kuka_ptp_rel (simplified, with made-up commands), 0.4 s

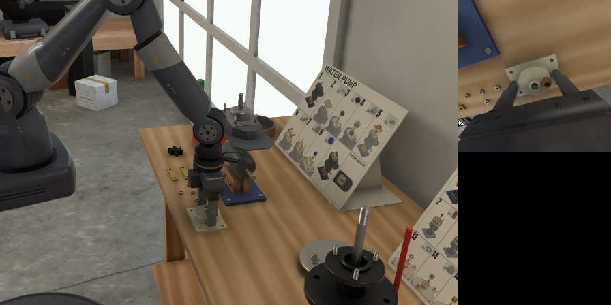R joints 37 54 89 0 38 -25, 421 -274 25, -1 1 -100, -22 -97 -1, 76. Torso joints 501. Base. Camera -101 -1210 700, 47 77 -43, 86 -51 4

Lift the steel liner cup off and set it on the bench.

PTP_REL {A1 -0.02, A2 -3.02, A3 0.21, A4 -0.01, A5 2.81, A6 0.03}
